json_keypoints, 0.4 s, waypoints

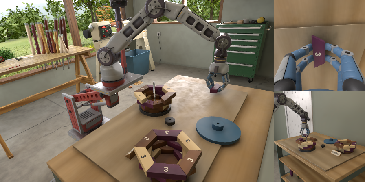R 929 199 38, -1 0 -100, 100 -3 -1, 27, tips 18 -22 146, 18 21 146, -18 21 146, -18 -22 146. Base. Camera 1175 -736 472, -61 67 -43, 76 64 -8
{"arm": {"points": [930.2, 199.1, 158.4, 905.8, 200.0, 38.6, 952.7, 198.8, 38.2], "thumb": [18.3, -22.4, 145.6], "index": [18.4, 20.5, 145.6], "middle": [-18.4, 20.9, 145.7], "ring": [-18.4, -22.0, 145.6]}, "base": [0.0, 0.0, 0.000]}

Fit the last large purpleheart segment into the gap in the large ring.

{"arm": {"points": [908.4, 133.2, 209.7, 891.6, 128.1, 89.8, 922.7, 137.4, 89.5], "thumb": [18.4, -11.7, 142.1], "index": [18.4, 5.0, 140.3], "middle": [-18.4, 5.5, 140.2], "ring": [-18.4, -6.3, 140.0]}, "base": [0.0, 0.2, 0.000]}
